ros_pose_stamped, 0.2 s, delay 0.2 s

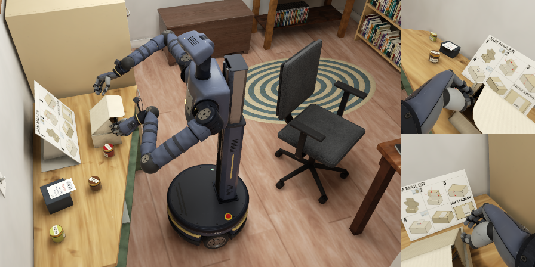R 559 -289 177, 39 65 -66, 88 -48 4, 18, tips 15 30 124, 21 63 126, 4 63 126, -13 64 121, -28 66 109. L 509 -52 132, 67 -58 -47, -64 -77 4, 3, tips 16 -34 126, 21 -53 126, 4 -50 124, -12 -50 121, -28 -49 110. Base. Camera 412 1488 1513, -17 -70 -69, -98 22 1
right_pose: {position: {x: 0.5588, y: -0.2894, z: 0.1772}, orientation: {x: -0.778, y: -0.472, z: -0.367, w: 0.194}}
right_gripper: {position: 0.0183}
right_thumb: {thumb_x: 0.0148, thumb_y: 0.0298, thumb_z: 0.1244}
right_index: {index_x: 0.0207, index_y: 0.0632, index_z: 0.1257}
right_middle: {middle_x: 0.0045, middle_y: 0.0630, middle_z: 0.1256}
right_ring: {ring_x: -0.0128, ring_y: 0.0640, ring_z: 0.1214}
right_little: {little_x: -0.0276, little_y: 0.0656, little_z: 0.1094}
left_pose: {position: {x: 0.5085, y: -0.0519, z: 0.1317}, orientation: {x: 0.811, y: -0.280, z: 0.478, w: 0.190}}
left_gripper: {position: 0.0027}
left_thumb: {thumb_x: 0.0158, thumb_y: -0.0339, thumb_z: 0.1257}
left_index: {index_x: 0.0213, index_y: -0.0534, index_z: 0.1264}
left_middle: {middle_x: 0.0044, middle_y: -0.0499, middle_z: 0.1236}
left_ring: {ring_x: -0.0120, ring_y: -0.0498, ring_z: 0.1213}
left_little: {little_x: -0.0276, little_y: -0.0488, little_z: 0.1096}
base: {forward: 0.0000, left: 0.0000, turn_left: 0.000}

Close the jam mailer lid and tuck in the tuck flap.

right_pose: {position: {x: 0.5968, y: -0.2473, z: 0.1843}, orientation: {x: -0.699, y: -0.669, z: -0.209, w: 0.140}}
right_gripper: {position: 0.0179}
right_thumb: {thumb_x: 0.0151, thumb_y: 0.0296, thumb_z: 0.1246}
right_index: {index_x: 0.0207, index_y: 0.0627, index_z: 0.1258}
right_middle: {middle_x: 0.0045, middle_y: 0.0629, middle_z: 0.1255}
right_little: {little_x: -0.0280, little_y: 0.0655, little_z: 0.1094}
left_pose: {position: {x: 0.5087, y: -0.0534, z: 0.1303}, orientation: {x: 0.811, y: -0.284, z: 0.475, w: 0.191}}
left_gripper: {position: 0.0000}
left_thumb: {thumb_x: 0.0129, thumb_y: -0.0470, thumb_z: 0.1217}
left_index: {index_x: 0.0208, index_y: -0.0476, index_z: 0.1245}
left_middle: {middle_x: 0.0044, middle_y: -0.0490, middle_z: 0.1233}
left_ring: {ring_x: -0.0120, ring_y: -0.0499, ring_z: 0.1213}
left_little: {little_x: -0.0276, little_y: -0.0487, little_z: 0.1096}
